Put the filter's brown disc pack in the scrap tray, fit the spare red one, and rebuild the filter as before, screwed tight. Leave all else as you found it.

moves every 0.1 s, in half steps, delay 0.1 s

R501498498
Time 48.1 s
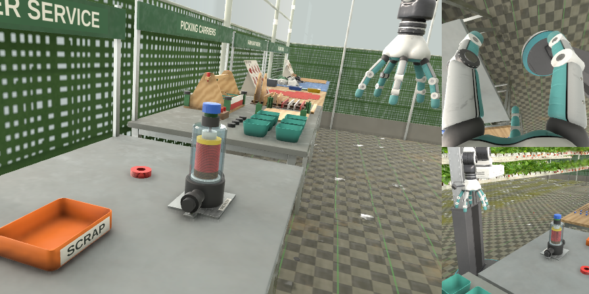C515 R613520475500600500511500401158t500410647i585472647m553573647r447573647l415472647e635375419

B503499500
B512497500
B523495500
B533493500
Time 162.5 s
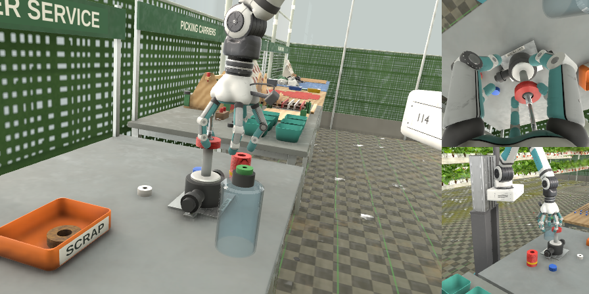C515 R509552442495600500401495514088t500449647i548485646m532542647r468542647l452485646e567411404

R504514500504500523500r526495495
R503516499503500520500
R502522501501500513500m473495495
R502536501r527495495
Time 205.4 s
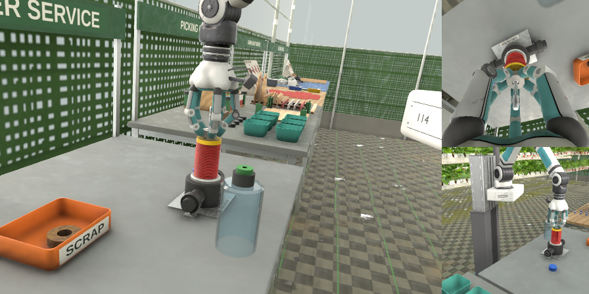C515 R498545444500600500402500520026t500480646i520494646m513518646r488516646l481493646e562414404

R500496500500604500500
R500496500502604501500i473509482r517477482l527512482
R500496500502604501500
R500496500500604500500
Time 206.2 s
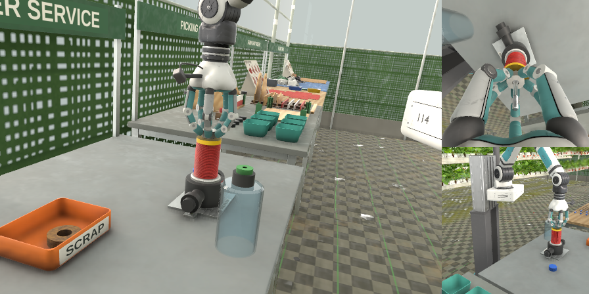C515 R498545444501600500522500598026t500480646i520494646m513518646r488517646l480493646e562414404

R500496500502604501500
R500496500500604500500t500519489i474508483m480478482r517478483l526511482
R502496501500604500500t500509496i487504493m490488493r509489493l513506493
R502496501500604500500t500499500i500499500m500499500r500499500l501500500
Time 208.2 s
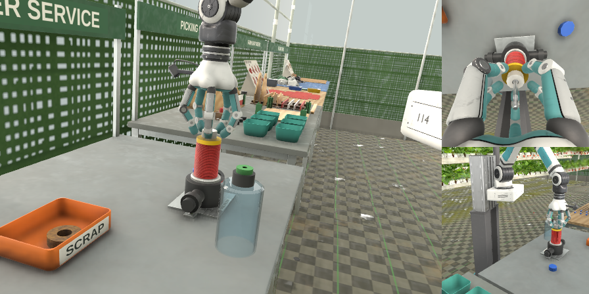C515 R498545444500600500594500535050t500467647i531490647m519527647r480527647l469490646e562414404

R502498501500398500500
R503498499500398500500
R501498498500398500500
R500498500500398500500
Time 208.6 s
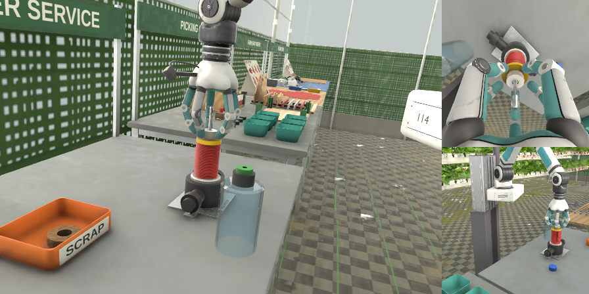C515 R498545444501600500542500591050t500467647i531490647m519527647r480527647l469490646e562414404

R502498501500398500500
R503498499499398502500
R503498499500398500500
R502498501500400500500
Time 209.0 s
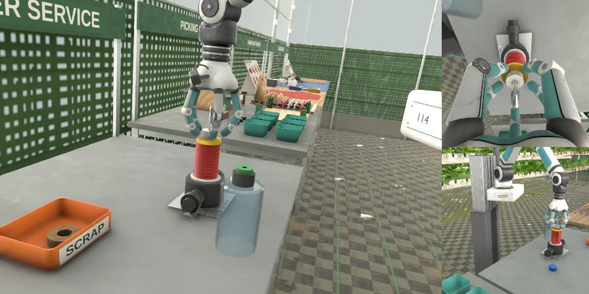C515 R498545444500600500465500594050t500467647i531490647m519527647r480527647l469490646e562414404

R502498501498398499500
R503498499500398500500
R503498499500398500500
R503498499500398500500
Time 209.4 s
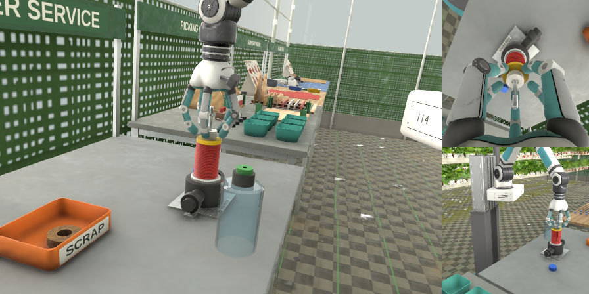C515 R498545444500600500409500542050t500467647i531490647m519527647r480527647l469490646e562414404

R502500501500398500500
R502498501500398500500
R501498498500398500500
R501498498500398500500
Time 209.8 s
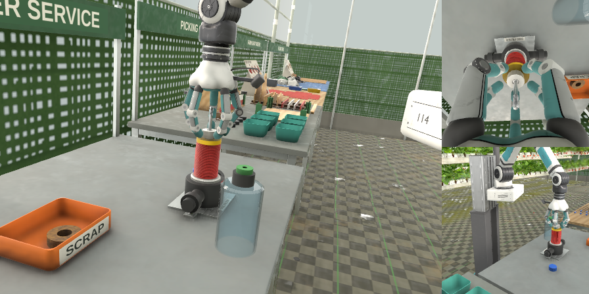C515 R498545444500600500406500465050t500467647i531490647m519527647r480527647l469490646e562414404

R503498499500398500500
R502498501500398500500
R502498501500398500500
R503498499500398500500
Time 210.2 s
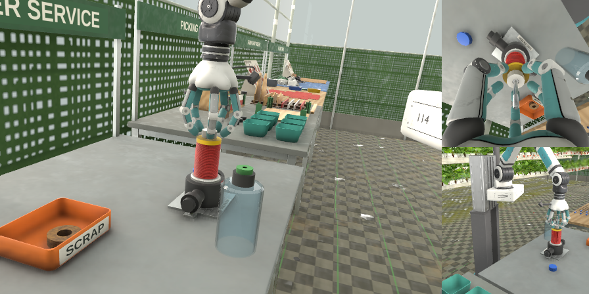C515 R498545444500600500458500409050t500467647i531490647m519527647r480527647l469490646e562414404

R503498499499398502500t500503500i497501500m498497500r502497500l502501501
R503498499499398502500t500507500i494502500m496494500r504494500l505502501
R503498499500400500500t500510500i491503500m494491500r506492500l509503500
R503498499500400500500t500511500i489503500m493490500r507491500l511503500
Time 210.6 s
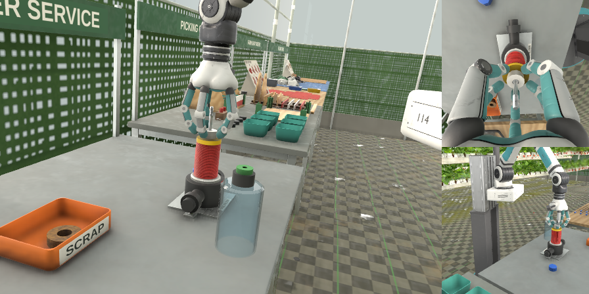C515 R498545444500600500534500406042t500471647i528491647m517523647r483524647l471491647e562414404

R502498501500418500500t500505500i495502500m496495500r504495500l506502500
R502498501500460500500t500505500i495502500m498497499r504495500l506502500
R500498500500512500500t500504498i494501497m496494496r504495497l506502497
R500500500500562500500t500512494i483504491m490484490r511486491l517505491
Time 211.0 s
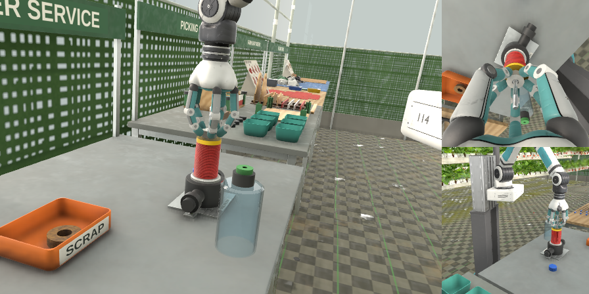C515 R498545444501600500572499430029t500478647i522494648m513519648r487518648l478493648e562414404

R503500499500594500500t500519489i473508483m483476482r516477482l526507483
R502498501502604501500t500520487i471509480m481474479r517475480l528508481
R502498501502604501500t500520488m480475480
R502496501500604500500l528506482
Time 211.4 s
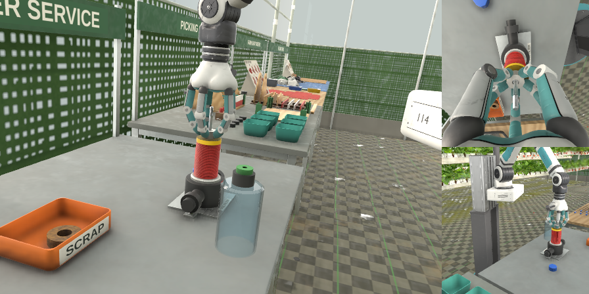C515 R498545444501600500510500401025t500479646i521494646m513517647r488517646l480495646e562414404

R502496501500604500500
R502496501500604500500
R503496499502604501500
R503496499502604501500
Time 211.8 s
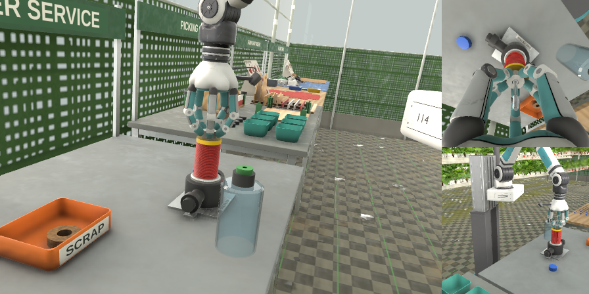C515 R498545444500600500436500423025t500479646i521494646m513517647r488516646l480494646e562414404

R502496501500602500500
R502496501500604500500
R500496500500604500500
R501496498500604500500
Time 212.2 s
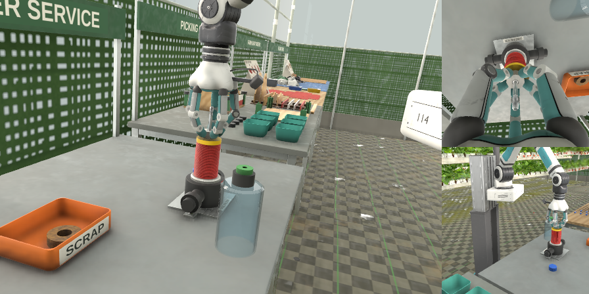C515 R498546444500600500400500492025t500479646i521494646m513516647r488516646l480494646e562414404

R503496499500604500500
R503496499500604500500
R503496499500604500500i472508482m481477481r518478482l528505482
R501496498502604501500
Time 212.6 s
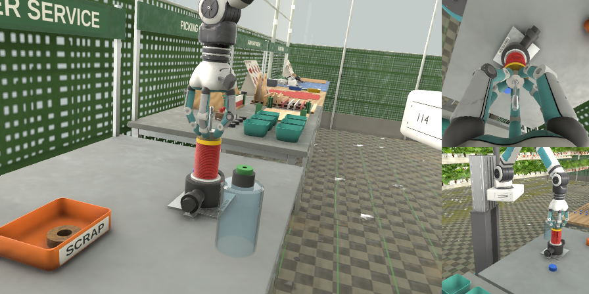C515 R498546444500600500425501566025t500479646i521494646m512516647r488516646l480494646e562414404

R501496498502604501500
R501496498500604500500
R500496500500604500500
R500496500500604500500
